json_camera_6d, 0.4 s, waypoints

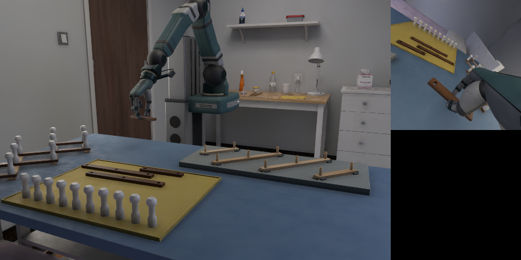R -198 -55 1252, 9 98 15, -68 17 -72, 7, tips 15 31 124, 15 63 125, 7 44 66. Base. Camera 1127, -1 -98 -22
{"arm": {"position": [-0.198, -0.055, 1.252], "rotation": [0.732, 0.039, -0.681, -0.676, 0.171, -0.717], "gripper": 0.007, "thumb": [0.015, 0.031, 0.124], "index": [0.015, 0.063, 0.125], "middle": [0.007, 0.044, 0.066]}, "base": [0.000, 0.000, 0.000]}

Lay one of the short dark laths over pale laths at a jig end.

{"arm": {"position": [-0.198, -0.055, 1.252], "rotation": [0.733, 0.038, -0.679, -0.674, 0.175, -0.718], "gripper": 0.000, "thumb": [0.015, 0.035, 0.123], "index": [0.016, 0.059, 0.124], "middle": [0.007, 0.044, 0.066]}, "base": [0.109, -0.002, -0.033]}
